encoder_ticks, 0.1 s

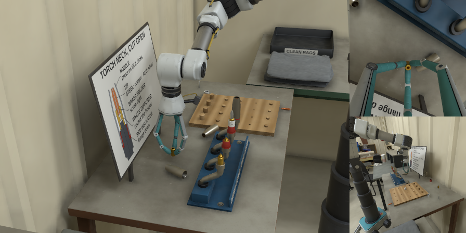R joints 64 40 -92 97 67 -74 0, 557 -182 54, 0 0 -100, 49 87 0, 10, tips 0 -10 199, 10 6 199, -10 6 200. Torso joints 503. Base. Camera 831 1052 869, -20 -86 -48, -97 24 -2
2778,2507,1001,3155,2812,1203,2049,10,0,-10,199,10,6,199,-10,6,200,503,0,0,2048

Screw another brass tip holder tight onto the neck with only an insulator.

2811,2507,976,3179,2832,1196,1919,0,0,0,196,-4,-2,194,4,-3,194,503,0,0,2048
